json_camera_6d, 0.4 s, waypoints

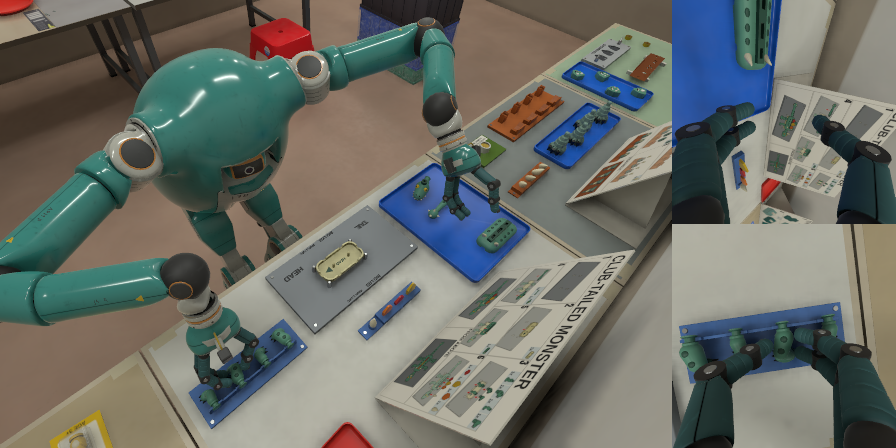R -189 273 711, 17 82 54, -80 44 -40, 23, tips 0 -21 143, 12 19 145, -12 19 145. L 316 -33 851, 40 91 13, 54 -12 -84, 64, tips 0 41 145, 12 -40 146, -12 -40 146. Base. Camera 777, 3 -61 -79
{"right": {"position": [-0.189, 0.273, 0.711], "rotation": [0.568, 0.364, -0.738, -0.804, 0.436, -0.404], "gripper": 0.023, "thumb": [0.000, -0.021, 0.143], "index": [0.012, 0.019, 0.145], "middle": [-0.012, 0.019, 0.145]}, "left": {"position": [0.316, -0.033, 0.851], "rotation": [0.743, -0.403, 0.534, 0.536, -0.118, -0.836], "gripper": 0.064, "thumb": [0.000, 0.041, 0.145], "index": [0.012, -0.040, 0.146], "middle": [-0.012, -0.040, 0.146]}, "base": [0.000, 0.000, 0.000]}

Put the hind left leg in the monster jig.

{"right": {"position": [-0.190, 0.279, 0.719], "rotation": [0.568, 0.364, -0.738, -0.804, 0.435, -0.404], "gripper": 0.034, "thumb": [0.000, -0.026, 0.145], "index": [0.012, 0.025, 0.147], "middle": [-0.012, 0.025, 0.147]}, "left": {"position": [0.316, -0.033, 0.851], "rotation": [0.743, -0.403, 0.534, 0.536, -0.118, -0.836], "gripper": 0.064, "thumb": [0.000, 0.041, 0.145], "index": [0.012, -0.040, 0.146], "middle": [-0.012, -0.040, 0.146]}, "base": [0.000, 0.000, 0.000]}
